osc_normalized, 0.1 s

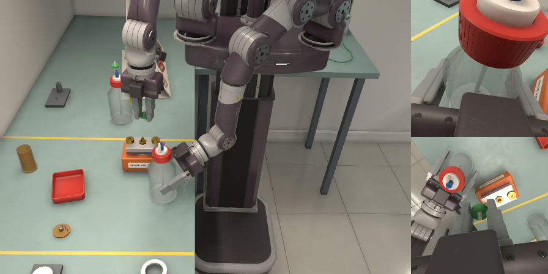R 344 -314 265, -2 -1 -100, -26 -97 1, 23. L 387 -282 71, 43 -82 -38, -88 -47 1, 84. Base. Camera 1201 -173 888, -78 2 -63, -1 100 4

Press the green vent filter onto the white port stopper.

[0.082, 0.079, -0.012, 0.000, 0.000, 0.000, 1.00, 0.000, 0.000, 0.000, 0.000, 0.000, 0.000, -0.56, 0.000, 0.000, 0.000]
